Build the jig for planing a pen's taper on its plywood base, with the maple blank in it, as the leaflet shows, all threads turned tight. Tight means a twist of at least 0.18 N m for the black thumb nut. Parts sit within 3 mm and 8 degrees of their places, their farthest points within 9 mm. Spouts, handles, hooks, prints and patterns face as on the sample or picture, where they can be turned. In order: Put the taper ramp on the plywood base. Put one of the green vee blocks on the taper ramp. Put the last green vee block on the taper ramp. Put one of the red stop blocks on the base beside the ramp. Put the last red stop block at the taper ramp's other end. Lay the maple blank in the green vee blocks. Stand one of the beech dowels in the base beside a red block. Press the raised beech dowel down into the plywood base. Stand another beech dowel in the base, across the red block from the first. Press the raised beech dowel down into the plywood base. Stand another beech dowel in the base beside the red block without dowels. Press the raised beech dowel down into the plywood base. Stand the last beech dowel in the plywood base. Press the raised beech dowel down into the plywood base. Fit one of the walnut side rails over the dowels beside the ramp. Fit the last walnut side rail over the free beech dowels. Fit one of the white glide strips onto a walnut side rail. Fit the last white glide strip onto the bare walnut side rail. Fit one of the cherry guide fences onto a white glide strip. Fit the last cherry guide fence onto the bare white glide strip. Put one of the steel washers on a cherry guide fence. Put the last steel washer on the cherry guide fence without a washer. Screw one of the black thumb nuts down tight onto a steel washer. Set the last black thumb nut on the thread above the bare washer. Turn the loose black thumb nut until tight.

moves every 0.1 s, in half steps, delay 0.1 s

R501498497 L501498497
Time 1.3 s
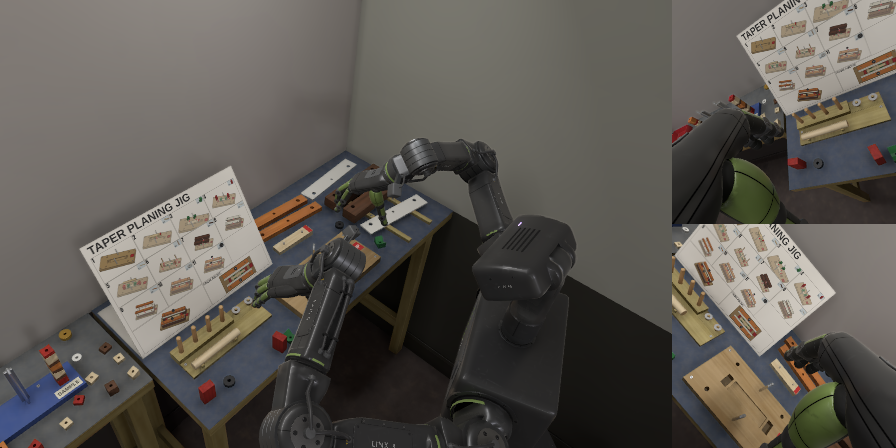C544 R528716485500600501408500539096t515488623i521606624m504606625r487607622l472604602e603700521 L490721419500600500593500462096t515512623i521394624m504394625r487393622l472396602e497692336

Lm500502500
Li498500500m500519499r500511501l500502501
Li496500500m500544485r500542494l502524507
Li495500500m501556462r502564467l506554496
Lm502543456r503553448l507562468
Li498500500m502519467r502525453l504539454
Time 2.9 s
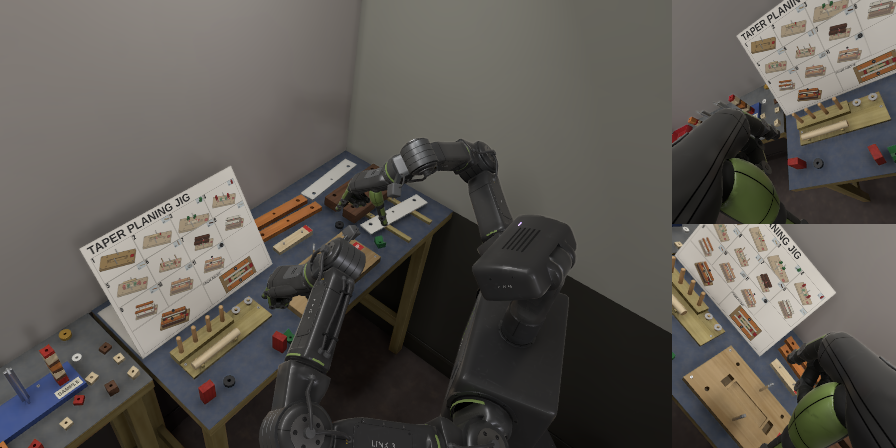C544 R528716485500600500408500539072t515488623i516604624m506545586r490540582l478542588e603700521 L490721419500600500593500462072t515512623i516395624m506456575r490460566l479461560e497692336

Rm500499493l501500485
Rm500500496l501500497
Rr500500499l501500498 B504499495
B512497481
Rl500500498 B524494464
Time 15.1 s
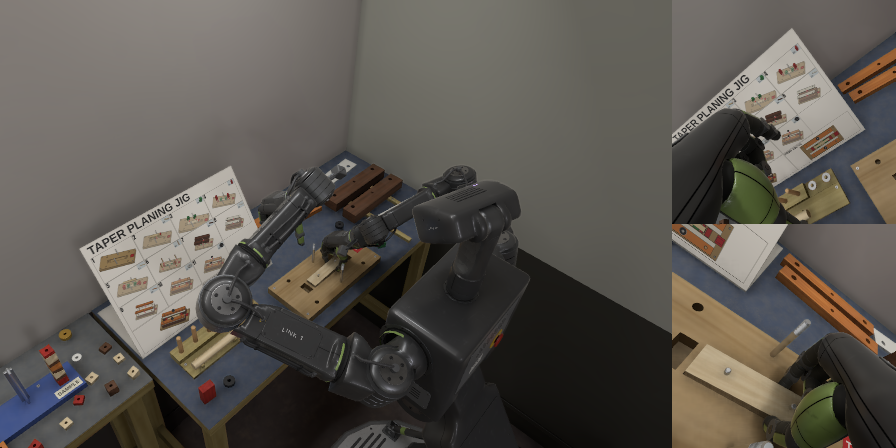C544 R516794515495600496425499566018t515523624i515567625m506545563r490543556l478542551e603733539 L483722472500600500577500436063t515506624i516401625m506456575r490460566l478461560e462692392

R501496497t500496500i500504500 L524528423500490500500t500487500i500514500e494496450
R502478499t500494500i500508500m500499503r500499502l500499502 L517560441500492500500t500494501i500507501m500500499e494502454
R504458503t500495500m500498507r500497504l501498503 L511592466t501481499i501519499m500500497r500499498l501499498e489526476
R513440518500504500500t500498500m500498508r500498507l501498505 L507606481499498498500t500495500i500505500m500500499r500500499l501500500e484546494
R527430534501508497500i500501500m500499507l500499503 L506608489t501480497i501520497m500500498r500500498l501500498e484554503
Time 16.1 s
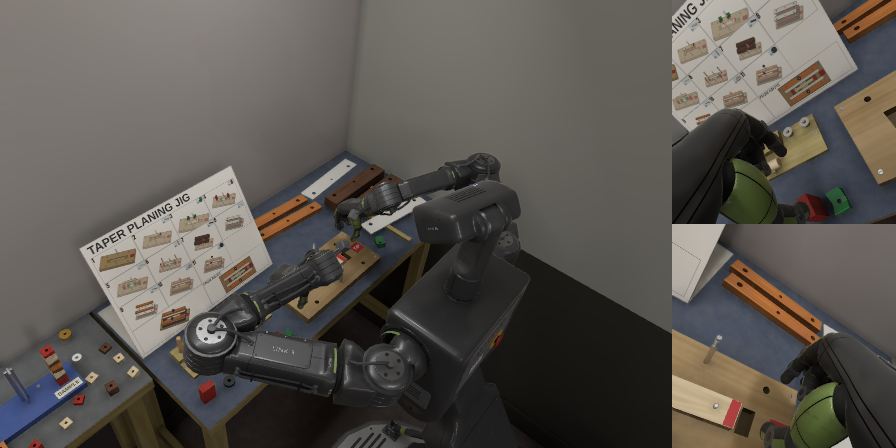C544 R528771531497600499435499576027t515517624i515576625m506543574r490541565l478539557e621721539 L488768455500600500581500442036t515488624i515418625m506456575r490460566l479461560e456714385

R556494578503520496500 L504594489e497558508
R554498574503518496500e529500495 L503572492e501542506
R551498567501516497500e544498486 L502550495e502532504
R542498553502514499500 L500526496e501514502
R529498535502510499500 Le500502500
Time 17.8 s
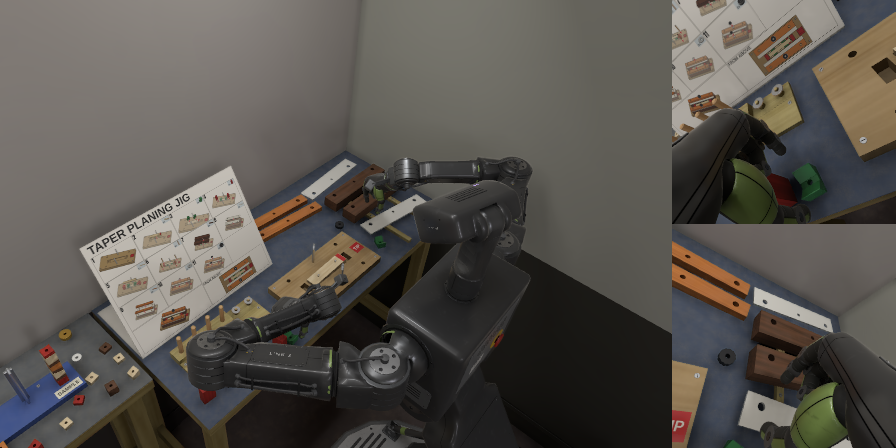C544 R546769556500600501451499587028t515517624i515576625m506544574r490541566l479539559e635720535 L489789453500600500582500443037t515488624i515418625m506456575r490460566l479461560e456724386

L505534506503500501500
L503540505i500505500
L501538502t500496500i500505500
L501522497t500496500i500505500
L500506496500500500500i500505500
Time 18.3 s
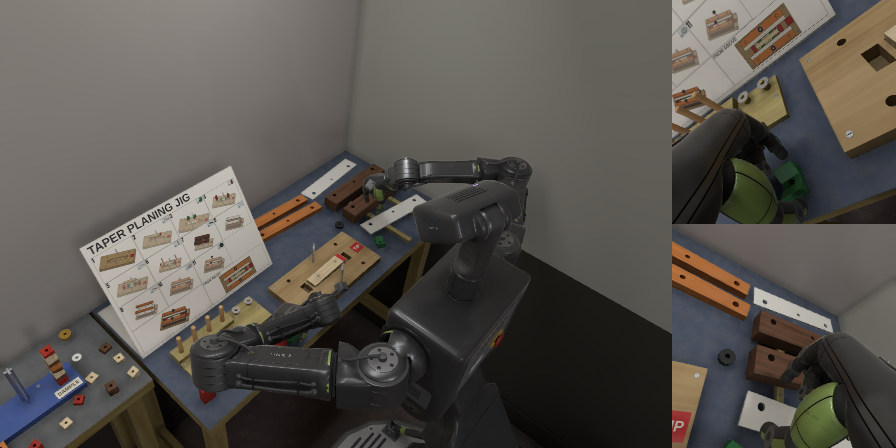C544 R546769556500600501451499587028t515517624i515576625m506544574r490541566l479539559e635720535 L490798455500600500582500443027t515482625i515424625m506456575r490460566l479461560e457730389

Lt500496500i500504500
Lt500496500i500504500
Lt500495500i500504500
Lt500495500i500504500
Lt500498500i500505500
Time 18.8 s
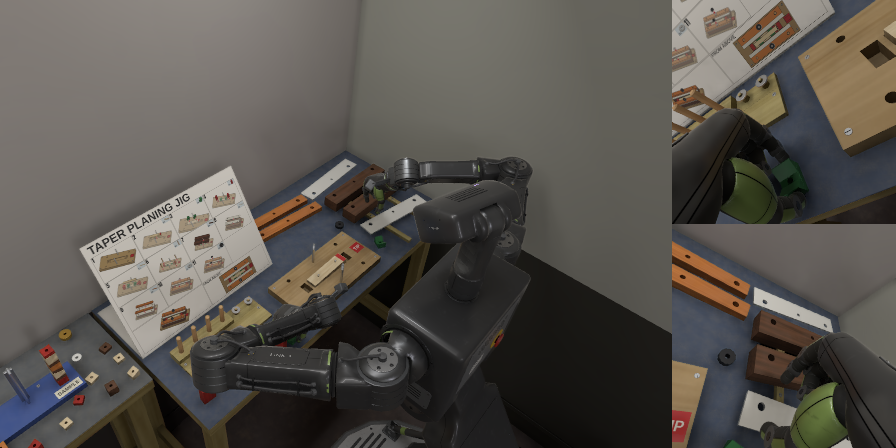C544 R546769556500600501451499587028t515517624i515576625m506544574r490541566l479539559e635720535 L490798455500600500582500443018t515476625i515430626m506456575r490460566l479461560e457731388

Lt500496499i500504499m500500499
L502496499t501491498i501509498m500500497r500500497l500500498
L502484504t501486497i501512497l501500497
L505470511t501487497m500500497r500500497e500482515
L513460532502502499500t501486497i502513497m500500497r500500497l501499497e503472534
L520454552502504499500i502513497m500500497r500500497
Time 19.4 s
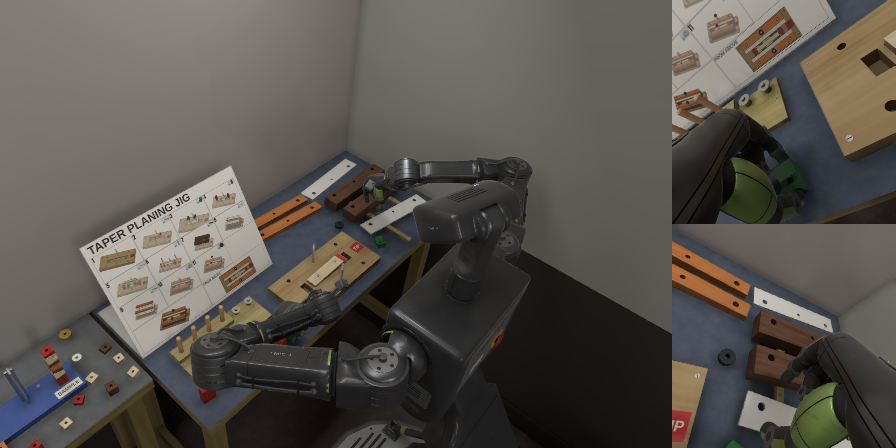C544 R546769555500600501451499587028t515517624i515576625m506544574r490541566l479539559e635720535 L490794457500600501582500443017t515475624i515431625m506456571r490460563l479461557e457727392

L527456567502506499500m500500497l500500498
L529464577502506499500m500500497r500500497l500500498
L530476583502504499500
L531486585504504498500m500500497r500499497l500499498e530496574
L533494584504506498500e533496571
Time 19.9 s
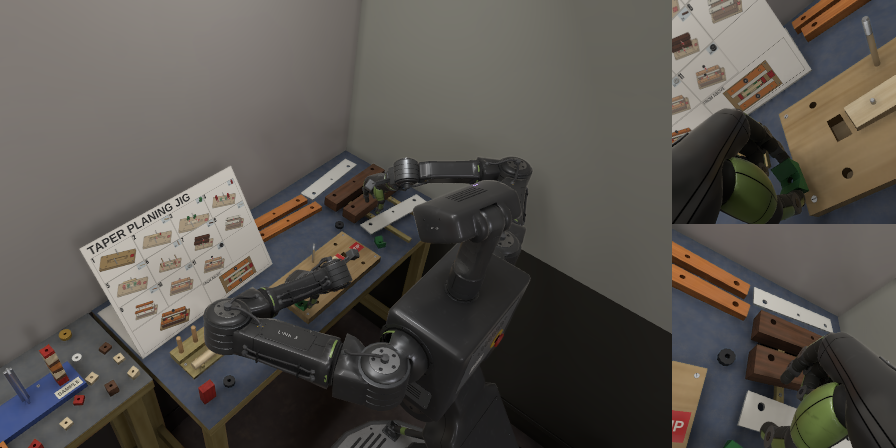C544 R546769556500600501451499587028t515517624i515576625m506544574r490541566l479539559e635720535 L498785478501600502580500439016t515475625i516431625m506456567r490460559l479460554e463724412

L531496585504506498500m500500497r500499498l500499498e535500565
L530498579503506496500
L527498571504506498500
L519504551m500499499r500499499
L512506530
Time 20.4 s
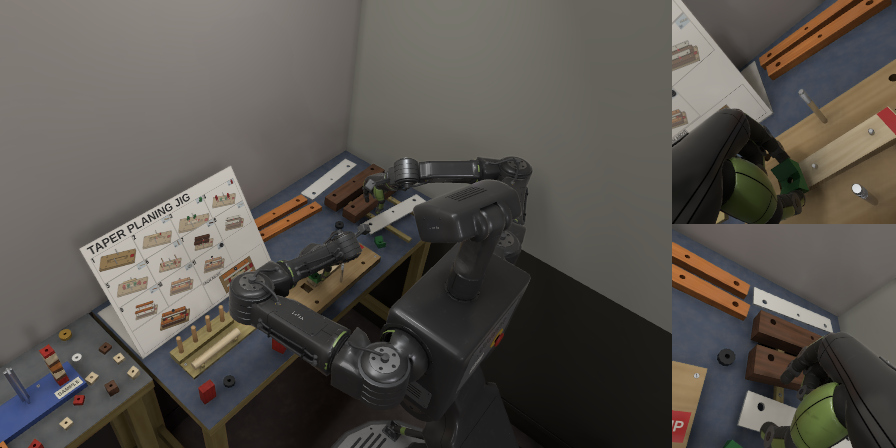C544 R546769556500600501451499587028t515517624i515576625m506544574r490541566l479539559e635720535 L506785501503600503576500435016t515475625i516431625m506456564r490459557l478459551e472725427

L505504511502500499500
hold
hold
hold
L499500498
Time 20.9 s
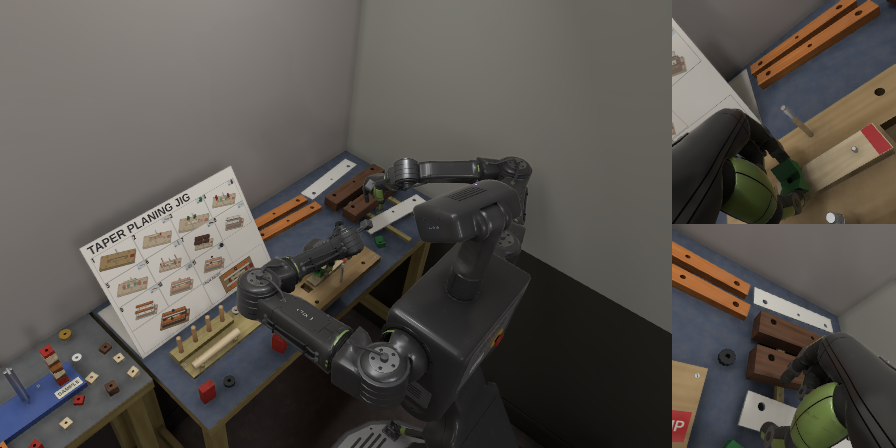C544 R545769555500600501451499587028t515517624i515576625m506544574r490541566l479539559e635720535 L507786503503600504576500435017t515475625i516431625m506455563r490458556l478459551e473726428

L501502497
L501504497499500503500
L501506497
L501506497498500501500
L501506497
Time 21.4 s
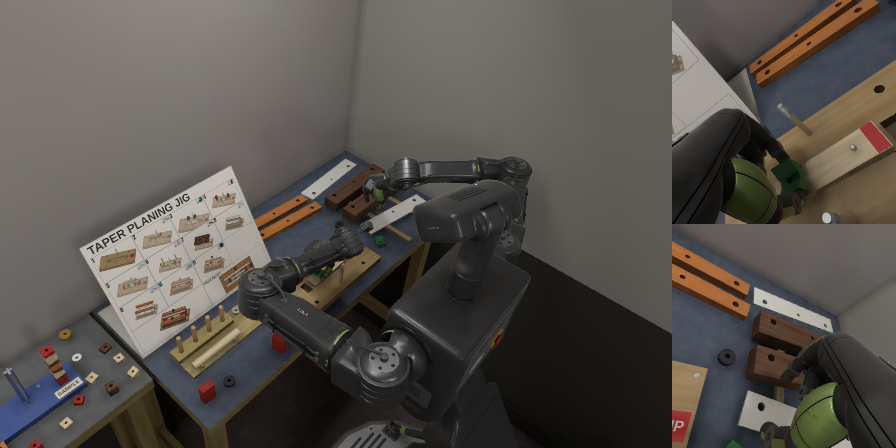C544 R546769556500600501451499587028t515517624i515576625m506544574r490541566l479539559e635720535 L507788503502600503576500435017t515475625i516431625m506455563r490458556l478459551e474727429

L499508498
L499508498
L501506497
hold
hold
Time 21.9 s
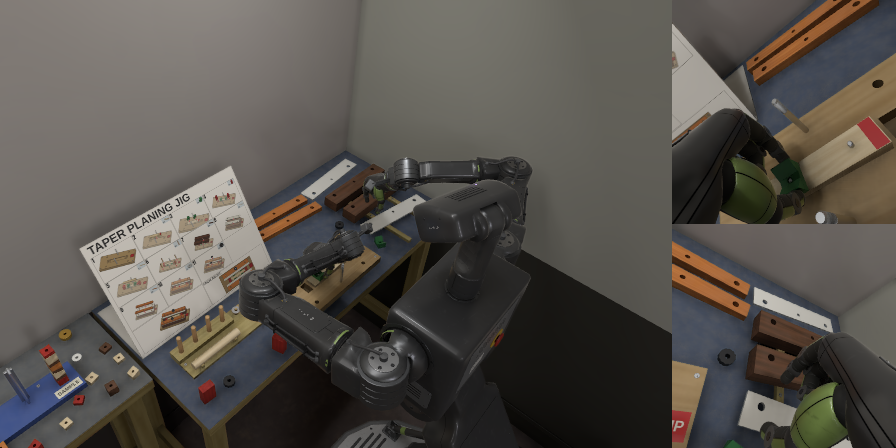C544 R546769556500600501451499587028t515517624i515576625m506544574r490541566l479539559e635720535 L507790503502600503576500435017t515475624i515431625m506455563r490458556l478459551e474728429

Rt500494500i500506500 Lt501490498i501510498r500499500
Lt500497499i500503499
Lt500501500i500499500r500501500
Lt500503500i500497500r500501500
Lt500505500i500495500
Lt500508500i500493500m500501505r500500503l500501501
